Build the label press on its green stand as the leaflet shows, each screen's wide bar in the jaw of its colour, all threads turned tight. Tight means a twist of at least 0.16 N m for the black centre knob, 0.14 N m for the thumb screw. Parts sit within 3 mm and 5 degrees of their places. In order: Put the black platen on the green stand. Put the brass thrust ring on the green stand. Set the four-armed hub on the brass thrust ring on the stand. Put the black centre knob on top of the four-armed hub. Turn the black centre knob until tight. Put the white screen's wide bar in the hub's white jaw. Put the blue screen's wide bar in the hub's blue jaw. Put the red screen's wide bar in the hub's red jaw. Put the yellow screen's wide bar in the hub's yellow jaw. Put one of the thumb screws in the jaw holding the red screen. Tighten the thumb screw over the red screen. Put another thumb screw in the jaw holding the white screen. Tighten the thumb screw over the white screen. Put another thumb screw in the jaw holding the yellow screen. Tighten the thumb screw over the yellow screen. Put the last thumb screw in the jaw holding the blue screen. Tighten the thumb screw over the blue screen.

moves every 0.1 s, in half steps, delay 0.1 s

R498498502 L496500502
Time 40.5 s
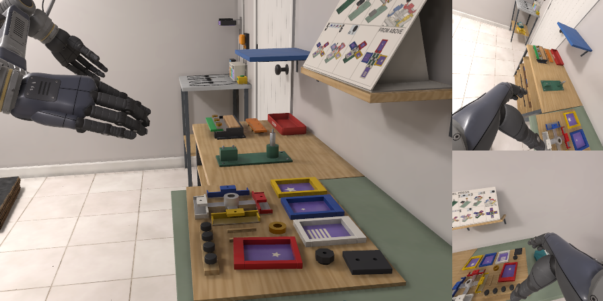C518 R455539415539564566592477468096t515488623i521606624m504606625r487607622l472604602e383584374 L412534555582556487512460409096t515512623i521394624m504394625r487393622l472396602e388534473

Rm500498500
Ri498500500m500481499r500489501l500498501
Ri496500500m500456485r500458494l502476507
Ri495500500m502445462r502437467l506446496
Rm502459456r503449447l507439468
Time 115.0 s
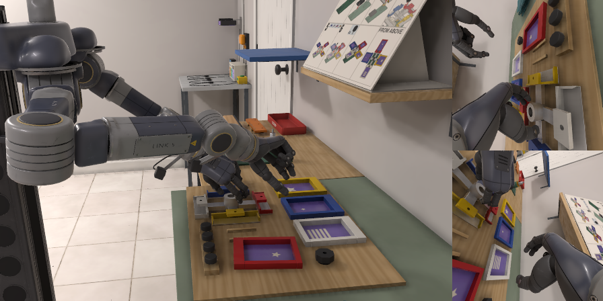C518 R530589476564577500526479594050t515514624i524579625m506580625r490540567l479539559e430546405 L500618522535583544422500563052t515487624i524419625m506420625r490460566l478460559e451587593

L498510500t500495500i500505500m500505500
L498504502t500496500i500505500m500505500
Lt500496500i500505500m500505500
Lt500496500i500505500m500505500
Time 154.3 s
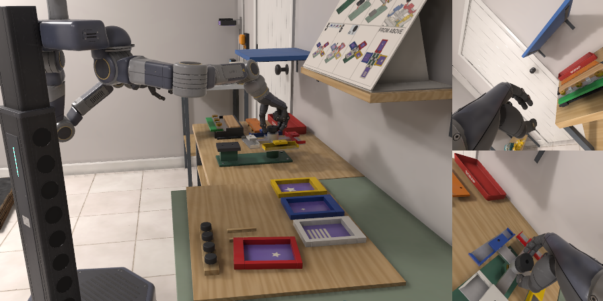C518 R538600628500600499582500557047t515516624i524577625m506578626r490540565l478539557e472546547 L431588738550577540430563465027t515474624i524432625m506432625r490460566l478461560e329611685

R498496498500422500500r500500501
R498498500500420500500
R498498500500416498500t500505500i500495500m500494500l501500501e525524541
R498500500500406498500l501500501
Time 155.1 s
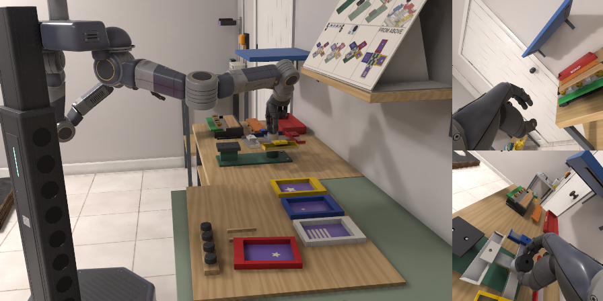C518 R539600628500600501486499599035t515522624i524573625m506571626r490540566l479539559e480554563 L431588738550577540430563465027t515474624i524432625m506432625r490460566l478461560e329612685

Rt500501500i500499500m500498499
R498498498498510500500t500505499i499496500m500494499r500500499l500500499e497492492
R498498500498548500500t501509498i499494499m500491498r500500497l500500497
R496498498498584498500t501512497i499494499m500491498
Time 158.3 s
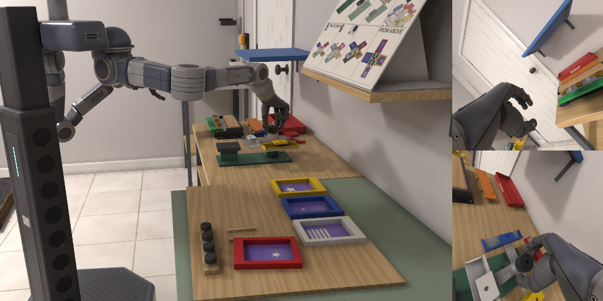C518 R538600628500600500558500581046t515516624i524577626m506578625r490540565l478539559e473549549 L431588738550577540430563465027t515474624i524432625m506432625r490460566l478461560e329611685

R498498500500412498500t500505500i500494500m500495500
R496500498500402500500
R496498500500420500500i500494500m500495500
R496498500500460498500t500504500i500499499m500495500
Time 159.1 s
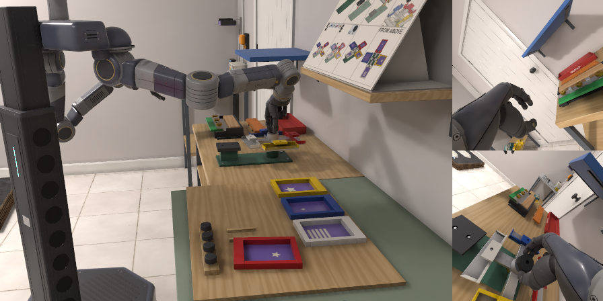C518 R539600628500600501485499599034t515523624i524573625m506572626r490540566l478539559e480553563 L431588738550577540431563465027t515474624i524432625m506432625r490460566l478461560e329612685

R498500498498564500500t500505499i499496500m500493498r500500499l501500499
R496498498500588500500t501508498i499495499m500492498r500500497l501500497
R494496499502588498500t502509498i499495499e467488444
R496498500502584498500t502510498i500494499m500493498r500500497
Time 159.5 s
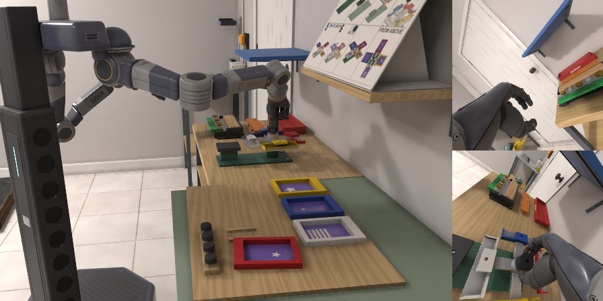C518 R539600628500600500532500595032t514524624i523572625m506570625r490540564l479540557e474552551 L431588738550577540430563465027t515474624i524432625m506432625r490460566l478461560e329612685

R496496500502580500500t502510498r500500497l500500498e489452475
R496496500500576500500l500500498e499460492
R496498500500574500500t502509498i499495499r500500497l500501498
R496498502500578500500t502510498r500500497l500501498
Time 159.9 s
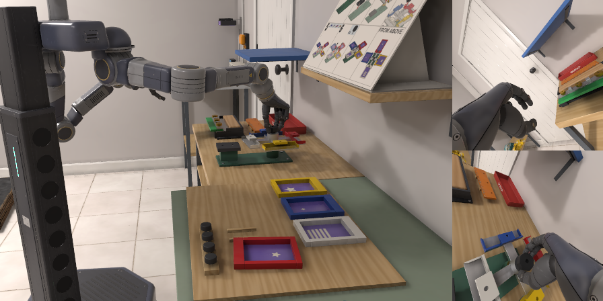C518 R539600628500600500579500561031t515525624i524572625m506570625r490540561l479540555e473544548 L431588738550577540430563465027t515474624i524432625m506432625r490460566l478461560e329611685

R496498502500582500500l500501498
R498496502500586498500r500501498l500501498e532486548
R498496502500596498500l500501498
R500498502500606500500e545498587
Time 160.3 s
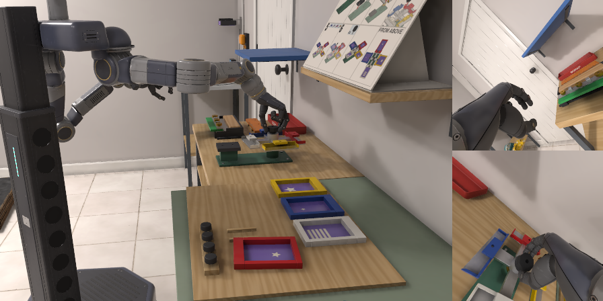C518 R538600628500600499600500504031t515524624i524571625m506569625r490540558l478541552e479542557 L431588738550577540430563465027t515474624i524432625m506432625r490460566l478461560e329612685

R500498500500612500500t502511497r500501499e545496603
R500496500500608500500t502510498i499497500m500496499
R500496500500574500500t501504500i500499500m500499500
R500496500498530500500t501500500i500501500m500501500r500499501
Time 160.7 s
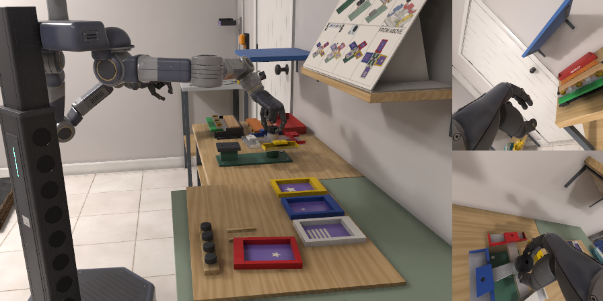C518 R538600628500600500575500433032t514523624i523570625m506569625r490541557l478542551e486543575 L431588738550577540431563465027t515474624i524432625m506432625r490460566l478461560e329612685

R498498498498496500500t502499500i500503500m500502500
R498498498500474500500t502498500i500505500m500504500
R498500498500442502500t501497500i500505500m500505500e486492449
R498500500500412502500t501495500i500504500m500506500r500500503l500499501
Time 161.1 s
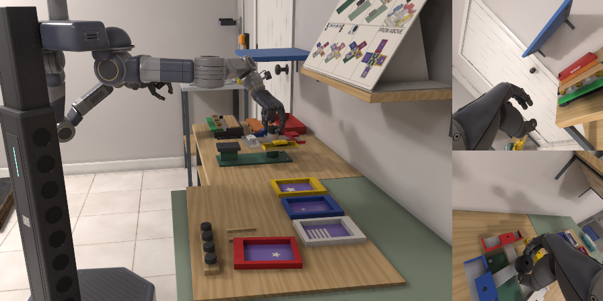C518 R539600628500600499580499440038t515520625i523574625m506572625r491540558l478542551e485542570 L431588738550577540431563465027t515474624i524432625m506432625r490460566l478461560e329612685

R496498498500396500500t500497500r500499504l500498505e463494408
R494498499502394500500m500503500l500499504
R496498498502402500500r499501504l500499503e461498430
R498498500502412500500r499501504l500500502e470490449
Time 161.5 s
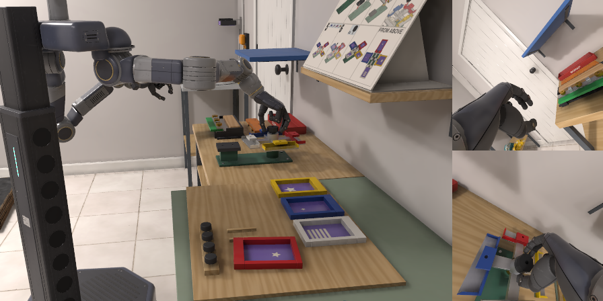C518 R538600628500600499599500510046t515516625i523577625m506577625r491539561l478540555e476541553 L431588738550577540431563465027t515474624i524432625m506432625r490460566l478461560e329612685

R498496500500418500500
R498496500500422500500r500500502l501500502
R500498498502426500500
R500498498502426500500r500500501l500500502
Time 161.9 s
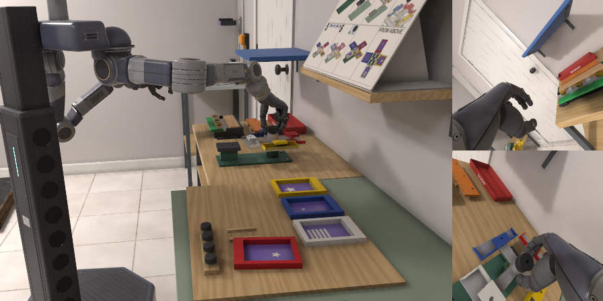C518 R538600628500600499576500565046t515516625i523577625m506577625r490540565l478540558e473544547 L431588738550577540431563465027t515474624i524432625m506432625r490460566l478461560e329611685

R498498498500424500500
R496498500500420500500t500502500i500499500m500498500l500499502
R498498500500412500500t500506500i500496500m500495500l501499501
R498498500500404498500m500495500
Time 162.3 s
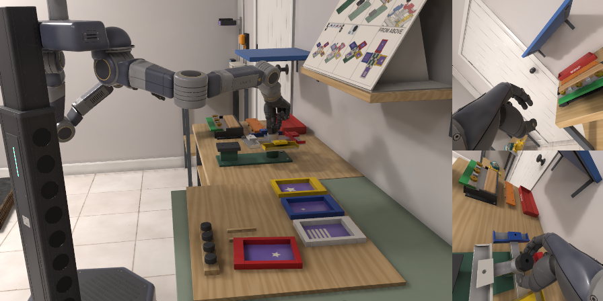C518 R538600628500600500528500596044t515517625i523576625m506576625r490540566l478539560e476553554 L431588738550577540430563465027t515474624i524432625m506432625r490460566l478461560e329611685

R496498502502426498500t500505500i500496500m500495500
R496498500500466500500t500505500i500496500m500495500
Ri500496500m500495500
Rt500500499i500496501m500500499
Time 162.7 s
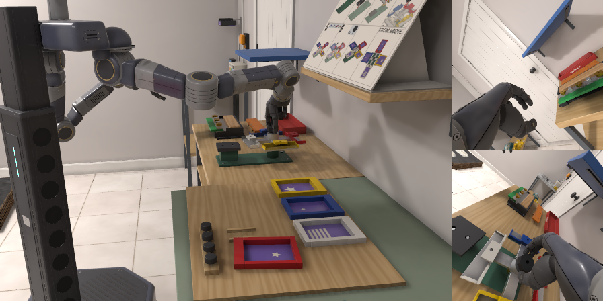C518 R539600628500600501486499599034t515522625i523572625m506571626r490540566l479539560e480553563 L431588738550577540430563465027t515474624i524432625m506432625r490460566l478461560e329611685

Rt500504499i500499500m500497499
R498500498500524498500t501509498i500497499m500495498r500500497l500500498
R498500496498564498500t501514497i499495498m500492498l501500497e471500443
R498498496500586500500t502511498m500494498r500500497
